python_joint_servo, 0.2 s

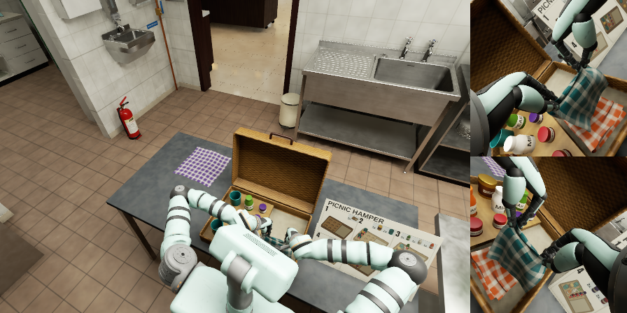R joints 100 53 -92 134 69 -76 124, 401 -28 962, -3 15 -99, 95 30 1, 0, tips 8 37 102, 18 41 105, 4 52 103. L joints 74 56 -65 137 74 -95 113, 400 61 963, -2 -15 -99, -96 29 -2, 0, tips 13 -32 106, 19 -43 106, 3 -44 105. Torso joints 238. Base. Camera -109 -104 1944, 62 36 -70, 47 -88 -5
right.servo_j([1.747, 0.926, -1.603, 2.341, 1.199, -1.334, 2.163])
right.gripper.move(0.000)
right.move_thumb(0.008, 0.037, 0.102)
right.move_index(0.018, 0.041, 0.105)
right.move_middle(0.004, 0.052, 0.103)
left.servo_j([1.284, 0.972, -1.133, 2.398, 1.300, -1.650, 1.971])
left.gripper.move(0.000)
left.move_thumb(0.013, -0.032, 0.106)
left.move_index(0.019, -0.043, 0.106)
left.move_middle(0.003, -0.044, 0.105)
torso.move(0.238)
base.move(0.000, 0.000, 0.000)

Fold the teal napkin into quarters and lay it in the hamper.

right.servo_j([1.704, 0.913, -1.614, 2.308, 1.147, -1.317, 2.145])
right.move_thumb(0.015, 0.051, 0.095)
right.move_index(0.016, 0.026, 0.097)
left.servo_j([1.243, 0.962, -1.144, 2.364, 1.241, -1.614, 1.928])
left.move_thumb(0.015, -0.057, 0.095)
left.move_index(0.016, -0.027, 0.098)
left.move_middle(0.004, -0.038, 0.102)
